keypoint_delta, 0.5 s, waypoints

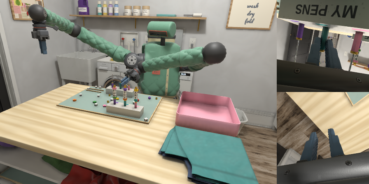R -550 170 1052, 0 100 0, 71 0 -70, 23. L -100 376 1122, -68 43 -60, 66 0 -75, 12. Camera 1322, 1 36 93, 100 -3 0

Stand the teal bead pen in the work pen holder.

R500500500 L500513501497500503503500496
